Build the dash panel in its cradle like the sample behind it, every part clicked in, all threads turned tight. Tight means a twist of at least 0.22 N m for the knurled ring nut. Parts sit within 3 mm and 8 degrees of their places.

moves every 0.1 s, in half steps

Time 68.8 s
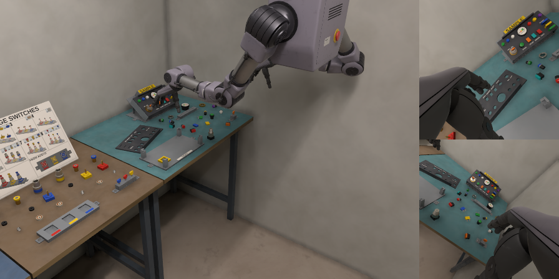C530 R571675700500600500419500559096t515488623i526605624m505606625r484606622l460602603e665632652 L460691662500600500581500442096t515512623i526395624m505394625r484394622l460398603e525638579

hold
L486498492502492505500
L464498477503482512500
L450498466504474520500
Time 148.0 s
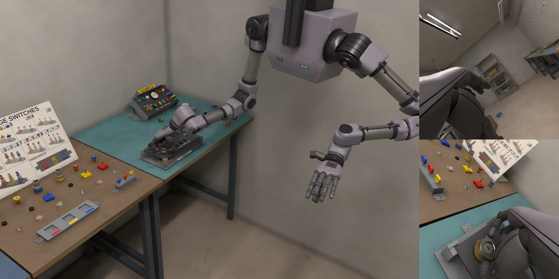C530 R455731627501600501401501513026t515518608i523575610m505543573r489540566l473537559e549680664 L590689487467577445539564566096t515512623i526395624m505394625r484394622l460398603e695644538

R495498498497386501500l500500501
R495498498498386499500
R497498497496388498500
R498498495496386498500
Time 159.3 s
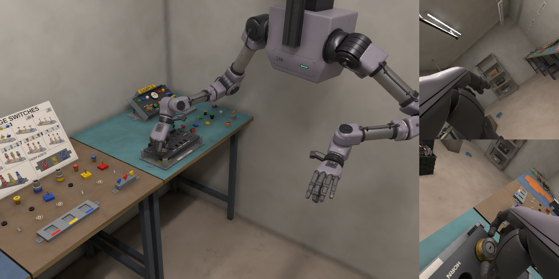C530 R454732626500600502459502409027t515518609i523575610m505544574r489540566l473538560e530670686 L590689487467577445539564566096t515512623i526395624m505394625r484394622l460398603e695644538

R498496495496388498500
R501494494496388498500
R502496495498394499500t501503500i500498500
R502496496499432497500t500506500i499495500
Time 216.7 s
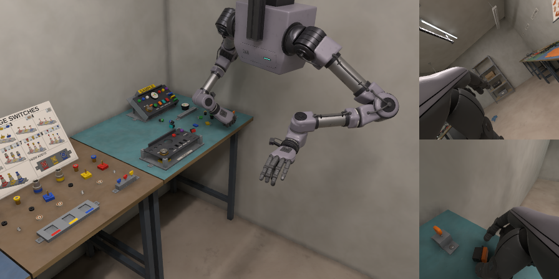C530 R535740719512583555594508467024t515519625i523573625m505544574r489540566l473538559e535648748 L557689511467577445540564566096t515512623i526395624m505394625r484394622l460398603e663644561

R501522498t500505500i500498501
R500516500t500506500i500496501
R499510502t500506500i500495500
Rt500505500i500493500
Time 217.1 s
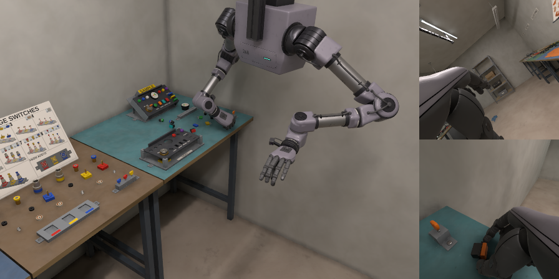C530 R534743719512583555594508467017t516525625i522569626m505544574r489540566l473538559e537651745 L557689511467577445540564566096t515512623i526395624m505394625r484394622l460398603e663644561

R500502500t500506499i500493499
Rt500513497i499487497m500500497r500500497l500500498
Rt501520495i499482494
Rt501518495m500500497r500500497l500500498
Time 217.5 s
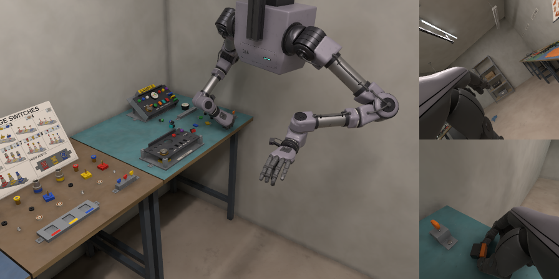C530 R534743719512583555594508467010t516528624i522561625m505544572r489540563l473538557e537651745 L557689511467577445540564566096t515512623i526395624m505394625r484394622l460398603e663644561

Rt501519495m500500497r500500497l500500498
Rm500500497l500500498
Rm500500497r500500497l500500498
Rm500500497r500501497l500500498
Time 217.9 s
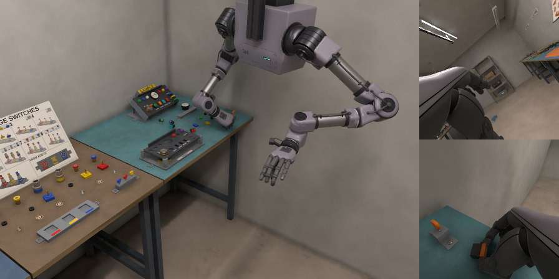C530 R534743719512583555594508467009t516528625i522561625m505544568r489540561l473538555e537651746 L557689511467577445540564566096t515512623i526395624m505394625r484394622l460398603e663644561

hold
Rm500500497r500501497l500501498
R503498499
R503494499m500500497r500501498l500501498
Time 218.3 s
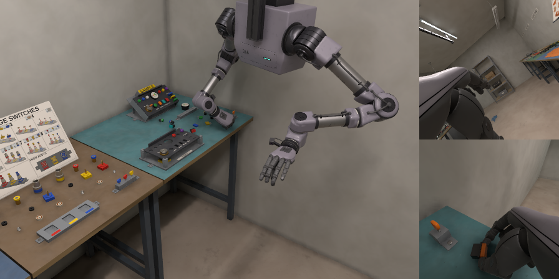C530 R534743719512583555594508467009t514529624i522562625m505544565r488541557l473539553e537651746 L557689511467577445540564566096t515512623i526395624m505394625r484394622l460398603e663644561

R501488498t502515496i499488496m500501498l500501498
R500484500t503510498i499493498m500501498r500502499
R500478500t504508498i500494498l500501499
R500468500r500501500
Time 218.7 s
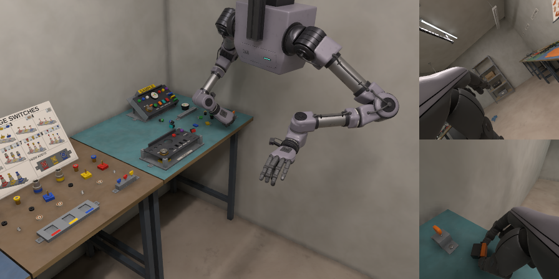C530 R535740719512583555594508467010t514529624i522563625m505545563r488543555l472540551e536648747 L557689511467577445540564566096t515512623i526395624m505394625r484394622l460398603e663644561

R496458498496502500500m500500501r500500501
R492446494488504501500t501507498l500500501
R483444488480506504500t501508498i499492498
R475452478473510505500t501510498i499490497
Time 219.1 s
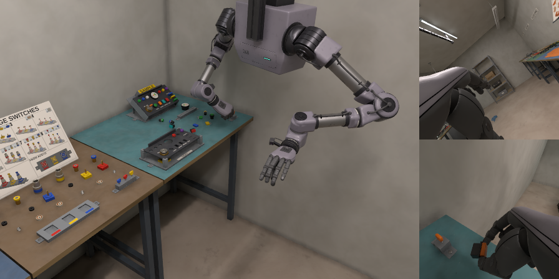C530 R532728717512588545593506463010t515529624i522563625m505545563r488543556l472540552e527638755 L557689511467577445540564566096t515512623i526395624m505394625r484394622l460398603e663644561

R467460467468512507500t502512497i499488496l500500499
R458466457465512508500t502514496i499487495m500500499r500500499
R449472448465510510500t503515496i499485495
R441478438466510511500t503517495i499484494
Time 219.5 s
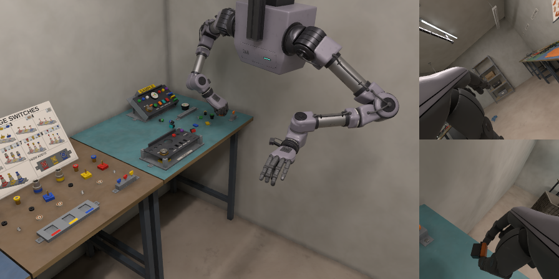C530 R522721706509597521589502455009t515529624i522562625m505545563r488543556l472540551e510623759 L557689511467577445540564566096t515512623i526395624m505394625r484394622l460398603e663644561

R435484431466512511500
R434490428466512511500
R430494426468510512500
R430498426470510513500
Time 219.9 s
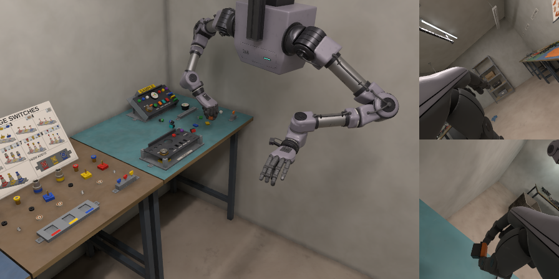C530 R508718689502600498585497448009t514530624i522562625m505545563r488543555l472540551e502621758 L557689511467577445540564566096t515512623i526395624m505394625r484394622l460398603e663644561

R429502424469510515500
R430502426469510515500
R432502427469510515500
R432504427471510515500
